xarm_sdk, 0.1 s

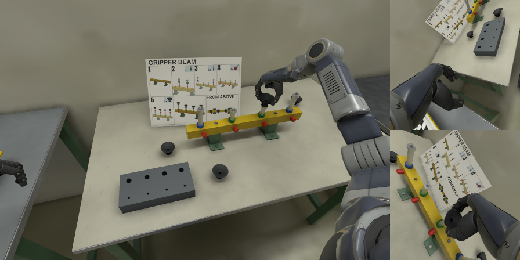R 629 -414 196, 4 -2 -100, 86 51 3, 37, tips 16 13 124, 24 66 125, 7 65 125, -10 43 56, -22 41 51. L 422 381 192, 0 0 -100, -77 64 0, 52, tips 15 -13 124, 24 -81 125, 6 -80 125, -10 -40 66, -21 -39 60. Base. Head -13 45. Camera 112 -18 617, 69 -16 -71, -23 -97 0
right.set_servo_cartesian([629.0, -414.3, 196.1, 178.5, 2.0, 120.7])
right.set_gripper_position(327)
right.move_thumb(15.8, 13.5, 123.8)
right.move_index(24.1, 66.1, 125.3)
right.move_middle(6.6, 64.6, 124.9)
right.move_ring(-9.8, 43.0, 56.2)
right.move_little(-21.6, 41.4, 51.1)
left.set_servo_cartesian([422.0, 381.0, 192.0, 180.0, -0.2, -130.1])
left.set_gripper_position(463)
left.move_thumb(15.0, -13.2, 124.2)
left.move_index(24.2, -80.6, 125.3)
left.move_middle(5.9, -80.3, 125.3)
left.move_ring(-9.5, -40.3, 66.3)
left.move_little(-21.5, -38.9, 59.7)
base.move(0.0, 0.0, 0.0)
head.move(-13.0, 44.9)

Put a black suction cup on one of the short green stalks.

right.set_servo_cartesian([628.8, -414.6, 194.6, 178.6, 1.9, 120.7])
right.set_gripper_position(359)
right.move_thumb(15.8, 11.0, 123.8)
right.move_index(25.0, 68.5, 125.6)
right.move_middle(6.6, 66.7, 125.1)
right.move_ring(-10.0, 42.9, 55.9)
right.move_little(-21.1, 40.9, 51.4)
left.set_servo_cartesian([422.1, 380.6, 192.2, 180.0, -0.2, -130.1])
left.set_gripper_position(462)
left.move_thumb(15.0, -13.6, 124.2)
left.move_index(24.1, -81.3, 125.2)
left.move_little(-21.3, -39.0, 59.8)
head.move(-12.9, 44.9)
